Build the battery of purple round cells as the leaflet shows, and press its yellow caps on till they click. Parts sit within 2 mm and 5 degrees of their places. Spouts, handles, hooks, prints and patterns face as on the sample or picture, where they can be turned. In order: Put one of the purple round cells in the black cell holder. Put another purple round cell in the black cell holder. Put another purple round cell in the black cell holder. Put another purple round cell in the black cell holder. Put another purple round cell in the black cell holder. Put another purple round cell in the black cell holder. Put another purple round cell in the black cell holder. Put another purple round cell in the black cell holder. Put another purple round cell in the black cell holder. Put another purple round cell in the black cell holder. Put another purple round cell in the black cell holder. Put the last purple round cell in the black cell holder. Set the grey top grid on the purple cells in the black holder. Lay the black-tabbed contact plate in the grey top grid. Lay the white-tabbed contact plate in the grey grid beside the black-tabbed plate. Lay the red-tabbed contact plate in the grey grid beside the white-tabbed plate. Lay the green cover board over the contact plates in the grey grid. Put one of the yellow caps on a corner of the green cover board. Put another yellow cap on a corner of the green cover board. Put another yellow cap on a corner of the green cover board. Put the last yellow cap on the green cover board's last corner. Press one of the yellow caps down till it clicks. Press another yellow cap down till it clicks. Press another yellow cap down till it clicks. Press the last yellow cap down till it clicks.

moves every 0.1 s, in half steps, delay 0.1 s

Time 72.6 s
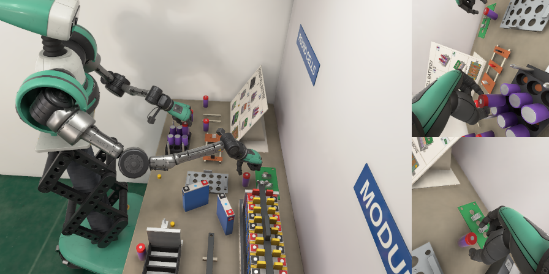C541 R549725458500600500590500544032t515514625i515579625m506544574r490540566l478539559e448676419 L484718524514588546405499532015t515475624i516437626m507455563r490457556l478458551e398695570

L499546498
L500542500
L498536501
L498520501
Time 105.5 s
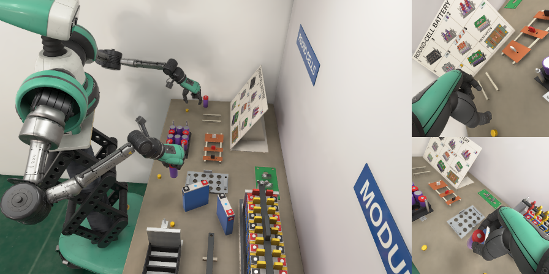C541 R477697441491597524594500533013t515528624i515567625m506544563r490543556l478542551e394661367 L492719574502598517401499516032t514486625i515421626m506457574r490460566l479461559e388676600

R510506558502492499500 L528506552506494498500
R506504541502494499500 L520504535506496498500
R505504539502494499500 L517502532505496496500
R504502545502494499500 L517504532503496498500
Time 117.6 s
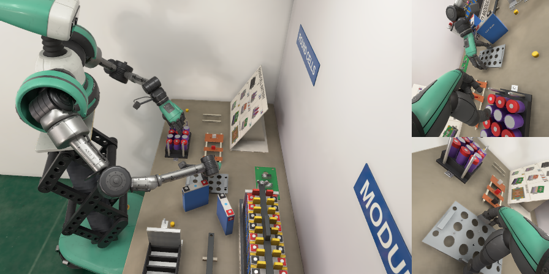C541 R508743460500600500508500600096t515485622i521608623m504606625r487601621l472600604e436679400 L474713508520596518434500575024t515480625i515426626m507456574r490460566l479461559e401685585

R500482500i499486504 L503480508
R500460500500502500500 L506460518
R500430503502506499500i499487504 L510436533
R495412506502510499500e497470467 L511420547
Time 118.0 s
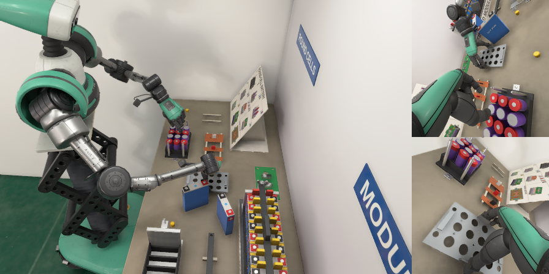C541 R508740460500600500508500600096t514486622i521607624m504606625r487601621l472600604e436678399 L475710510520596518434500575024t515480625i515426626m507456574r490460566l479461559e402684586

R488410517500522500500 L516410559
R483422531500532500500 L517408560
R476444541501538502500 L518410562
R474456545501538502500 L519410564
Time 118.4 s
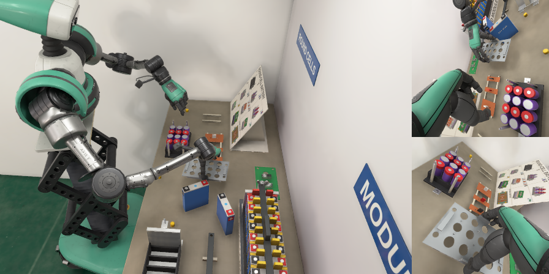C541 R506723463501600500522500597096t514485622i521608623m504606625r487601621l472600604e435673392 L478692520520596517434500575024t515480625i515426626m507456574r490460566l479461559e404676591

R473470549500538500500 L519410564
R473476549500538500500 L519410564
R471484551501538502500 L519410564
R471488551501538502500 L518412565
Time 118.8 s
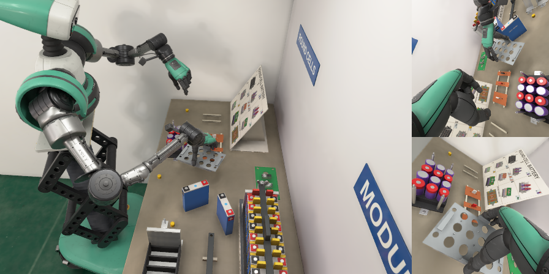C541 R501716473501600500547500588096t514485622i521608623m504606625r487601621l472600604e433673391 L481674533520596517434500575024t515480625i515426626m507456574r490460566l479461559e406668596

R473492549502538499500 L518414562
R473492549502538499500 L518420559
R473494549500538500500 L515438552
R474496548501538502500 L511460540503500500500
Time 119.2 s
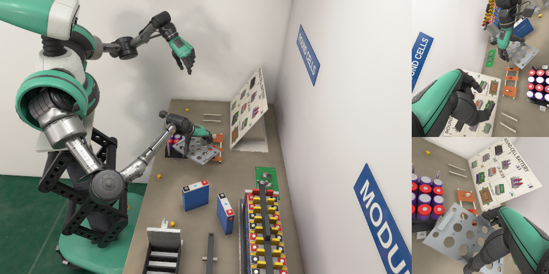C541 R495714483501600501569499572096t514485622i521608623m504606625r487601621l472600604e433677394 L485656546520597517434500575024t515480625i515426626m507456574r490460566l479461559e409659599

R474496548500538500500 L506480521
R473496549500538500500
R473494549500538500500 L500500500
R471494551500538500500
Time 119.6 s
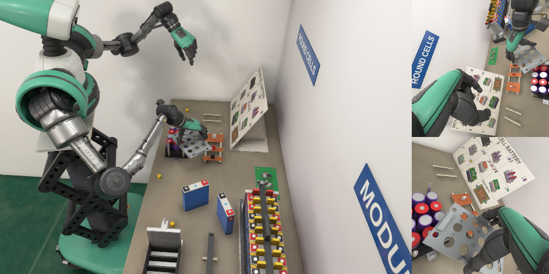C541 R490713493500600501586500551096t514485622i521608623m504605625r487601621l472600604e434684404 L486651551519596518434499575024t515480625i515426626m507456574r490460566l479461559e410656599

R471494551500538500500
R469496555500538500500t501519505m501494501e509522574
R469500557500538500500e507518578
R467504559500538500500e502518584
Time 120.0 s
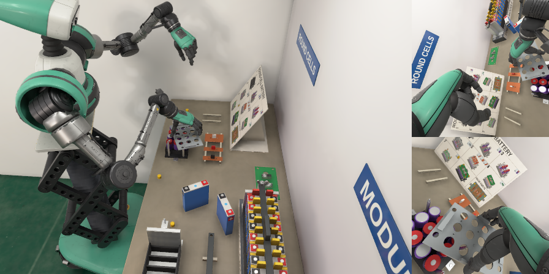C541 R484713502500600501596500529096t514485622i521608623m504605625r487601621l472600604e435689418 L486651551520596518434499575024t515480625i515426626m507456574r490460566l479461559e410656599

R464508564500538500500e496516589
R462516565500534500500
R469524552500524500500
R480530533500514500500
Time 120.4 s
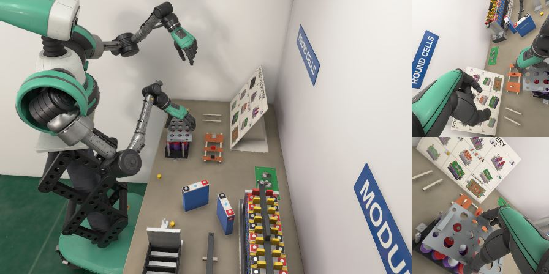C541 R476714516500600501600500500096t515485622i521607624m504605626r487601621l472600604e434693436 L486651551520596518434499575024t515480625i515426626m507456574r490460566l479461559e410656599

R493522513
hold
hold
hold
